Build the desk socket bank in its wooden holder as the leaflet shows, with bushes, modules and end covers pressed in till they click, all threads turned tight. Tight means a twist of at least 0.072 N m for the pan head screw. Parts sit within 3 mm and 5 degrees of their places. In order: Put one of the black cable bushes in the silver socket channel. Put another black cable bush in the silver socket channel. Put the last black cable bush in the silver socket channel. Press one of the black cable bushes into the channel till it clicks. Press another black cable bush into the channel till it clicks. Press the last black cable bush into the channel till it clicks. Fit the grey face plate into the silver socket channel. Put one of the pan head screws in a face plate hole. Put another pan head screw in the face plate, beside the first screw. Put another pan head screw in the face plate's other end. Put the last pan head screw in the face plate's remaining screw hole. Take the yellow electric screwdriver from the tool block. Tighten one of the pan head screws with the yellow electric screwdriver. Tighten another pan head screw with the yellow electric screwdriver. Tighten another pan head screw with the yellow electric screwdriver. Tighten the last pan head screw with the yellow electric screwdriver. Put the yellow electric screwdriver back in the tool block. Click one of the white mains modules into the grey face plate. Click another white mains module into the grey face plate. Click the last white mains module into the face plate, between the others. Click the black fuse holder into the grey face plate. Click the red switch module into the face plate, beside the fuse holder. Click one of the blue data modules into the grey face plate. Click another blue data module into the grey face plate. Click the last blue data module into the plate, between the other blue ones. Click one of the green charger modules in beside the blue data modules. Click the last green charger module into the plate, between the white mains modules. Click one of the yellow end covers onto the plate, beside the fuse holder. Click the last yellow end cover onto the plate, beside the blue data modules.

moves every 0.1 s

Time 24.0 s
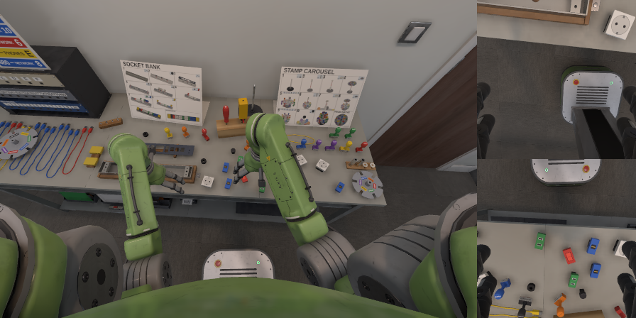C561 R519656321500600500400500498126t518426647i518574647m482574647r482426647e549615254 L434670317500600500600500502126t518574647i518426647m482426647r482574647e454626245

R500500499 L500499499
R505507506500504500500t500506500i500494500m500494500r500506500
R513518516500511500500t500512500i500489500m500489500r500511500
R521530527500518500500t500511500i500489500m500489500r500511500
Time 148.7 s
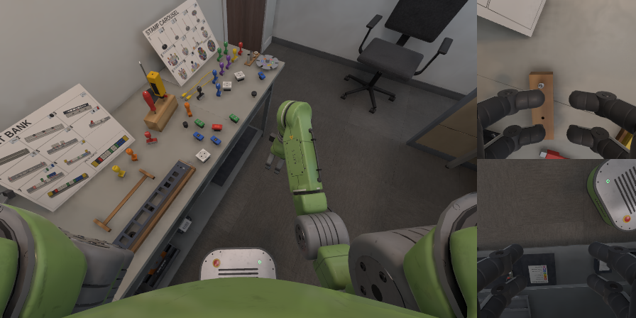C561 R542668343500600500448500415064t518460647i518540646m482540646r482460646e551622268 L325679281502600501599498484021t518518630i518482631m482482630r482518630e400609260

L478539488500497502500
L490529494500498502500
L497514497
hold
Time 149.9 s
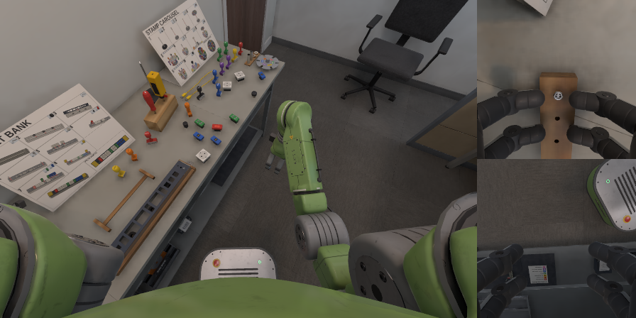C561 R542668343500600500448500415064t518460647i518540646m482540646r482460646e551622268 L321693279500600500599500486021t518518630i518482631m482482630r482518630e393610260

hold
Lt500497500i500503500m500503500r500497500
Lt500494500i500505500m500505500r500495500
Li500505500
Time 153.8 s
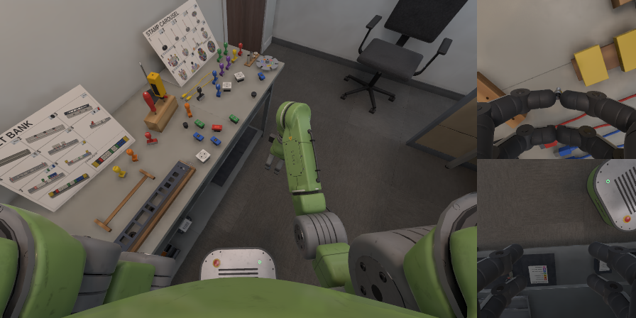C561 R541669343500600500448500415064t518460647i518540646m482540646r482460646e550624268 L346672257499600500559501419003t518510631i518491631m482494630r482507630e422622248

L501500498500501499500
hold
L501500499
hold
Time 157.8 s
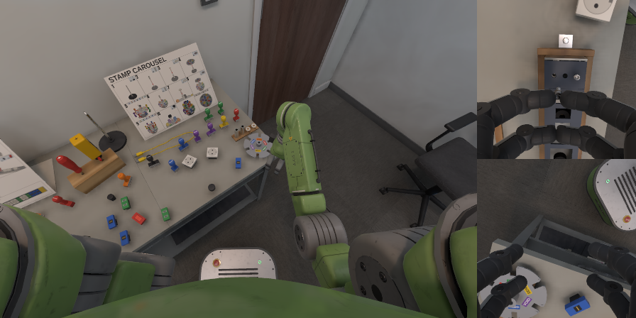C561 R541669342500600500448500415064t518460647i518540646m482540646r482460646e550624267 L346673256500600500558500419003t518510631i518491631m482494630r482507630e422621247

hold
hold
hold
hold
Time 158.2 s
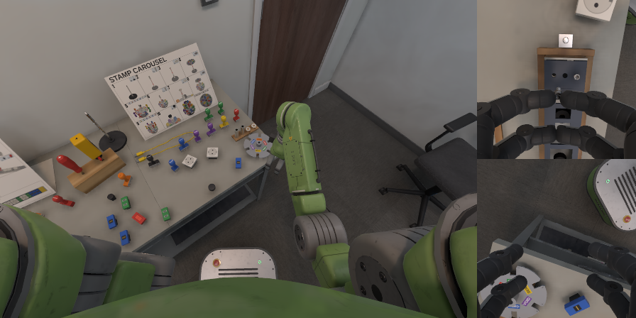C561 R541669343500600500448500415064t518460647i518540646m482540646r482460646e551624268 L347673257500600500558500419003t518510631i518491631m482494630r482507630e423621248

hold
hold
hold
hold
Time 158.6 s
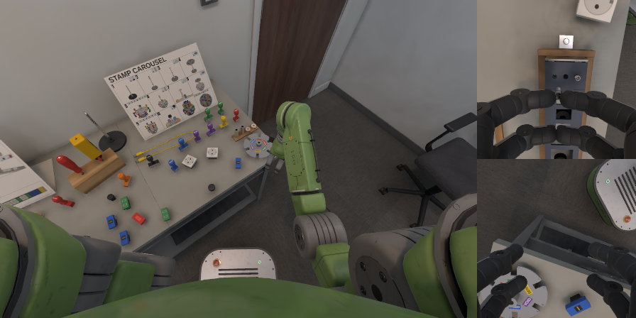C561 R541669343500600500448500415064t518460647i518540646m482540646r482460646e550624268 L347673257500600500558500419003t518510631i518491631m482494630r482507630e422621248

L499512500
L498524502
L498527502
L499521501
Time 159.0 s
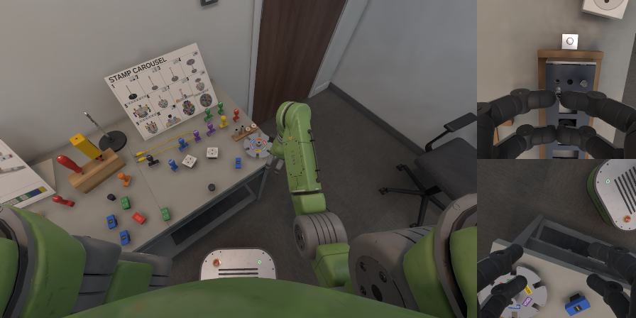C561 R541669343500600500448500415064t518460647i518540646m482540646r482460646e550624268 L346681258500600500558500419003t518510631i518491631m482494630r482507630e422624248

L501512500
L501503499
hold
hold
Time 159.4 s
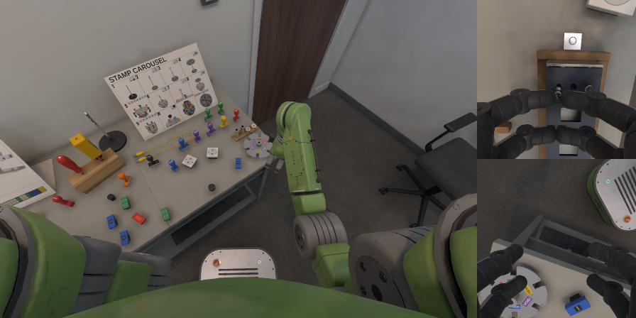C561 R541669343500600500448500415064t518460647i518540646m482540646r482460646e550624268 L346684258500600500558500419003t518510631i518491631m482494630r482507630e422625248

L501502499
L501505499
L501504499
L501502499
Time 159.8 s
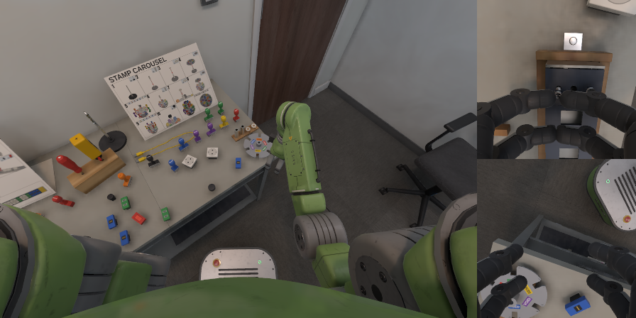C561 R541669343500600500448500415064t518460647i518540646m482540646r482460646e550624268 L346686258500600500558500419003t518510631i518491631m482494630r482507630e422626248

L501503498
L501504498
L501504498
L501503499
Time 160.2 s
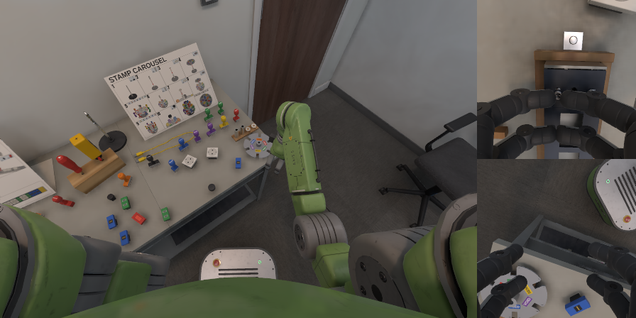C561 R541669343500600500448500415064t518460647i518540646m482540646r482460646e550624268 L346687257500600500558500419003t518510631i518491631m482494630r482507630e422626248

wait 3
Lt500499500i500503499m500501500r500499500
Lt500501500i500501500m500501500r500499500
L502500499i500499500m500499500r500501500
L502500499t500502500i500498500m500498500r500502500
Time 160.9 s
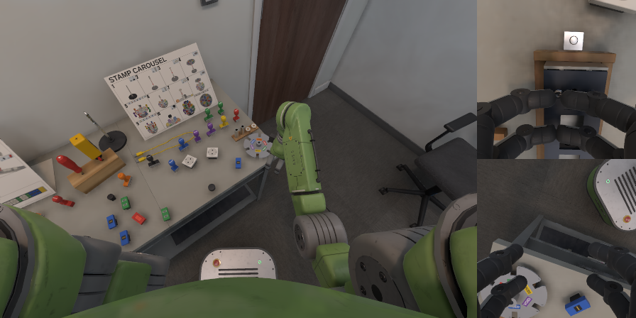C561 R541669343500600500448500415064t518460647i518540646m482540646r482460646e550624268 L346688257500600500558500419004t518511631i518491632m482493630r482507630e422626248

Lt500503500i500497500m500497500r500503500
Lt500503500i500496500m500497500r500503500
Lt500505500i500493500m500492500r500508500
Li500494499
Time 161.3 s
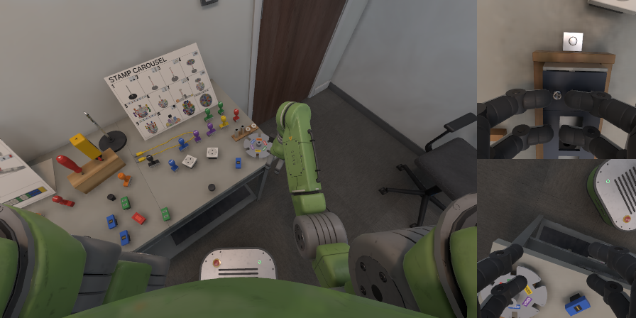C561 R541669343500600500448500415064t518460647i518540646m482540646r482460646e550624268 L346688257500600500558500419012t518515631i518487631m482489630r482511630e423626248

hold
hold
Lm500499500
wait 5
L501496499
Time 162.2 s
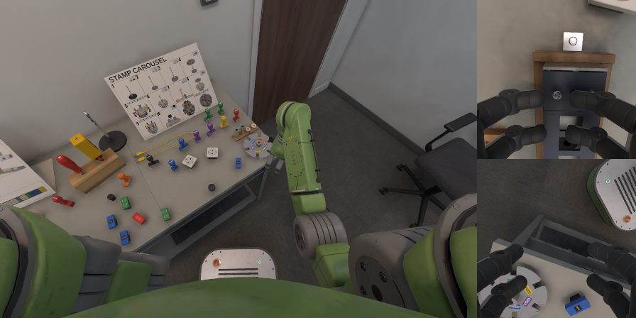C561 R541669343500600500448500415064t518460647i518540646m482540646r482460646e550624268 L346688257500600500558500419019t518518631i518483631m482484630r482517630e423626248

L501490499
L501482499
L501474499
L501469499
